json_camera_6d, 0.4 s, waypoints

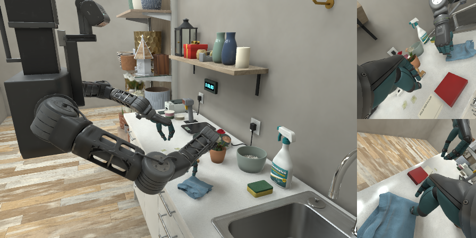R 55 245 1147, 4 96 29, -62 -20 76, 18, tips 15 24 124, 15 71 126, 6 44 74, -10 40 66. L -61 100 1293, 18 93 31, -98 15 12, 5, tips 15 -37 125, 21 -57 126, 4 -57 126, -13 -57 122. Base. Camera 1571, 0 -94 -33
{"right": {"position": [0.055, 0.245, 1.147], "rotation": [-0.781, 0.212, -0.588, -0.624, -0.199, 0.756], "gripper": 0.018, "thumb": [0.015, 0.024, 0.124], "index": [0.015, 0.071, 0.126], "middle": [0.006, 0.044, 0.074], "ring": [-0.010, 0.040, 0.066]}, "left": {"position": [-0.061, 0.100, 1.293], "rotation": [-0.067, 0.327, -0.943, -0.981, 0.148, 0.121], "gripper": 0.005, "thumb": [0.015, -0.037, 0.125], "index": [0.021, -0.057, 0.126], "middle": [0.004, -0.057, 0.126], "ring": [-0.013, -0.057, 0.122]}, "base": [0.000, 0.000, 0.000]}

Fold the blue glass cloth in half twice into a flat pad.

{"right": {"position": [0.040, 0.269, 1.140], "rotation": [-0.666, 0.244, -0.705, -0.744, -0.164, 0.647], "gripper": 0.018, "thumb": [0.015, 0.024, 0.124], "index": [0.015, 0.070, 0.126], "middle": [0.006, 0.043, 0.074], "ring": [-0.010, 0.040, 0.066]}, "left": {"position": [-0.061, 0.100, 1.293], "rotation": [-0.065, 0.327, -0.943, -0.982, 0.149, 0.119], "gripper": 0.005, "thumb": [0.015, -0.037, 0.125], "index": [0.021, -0.057, 0.126], "middle": [0.004, -0.057, 0.126], "ring": [-0.013, -0.056, 0.122]}, "base": [0.000, 0.000, 0.000]}
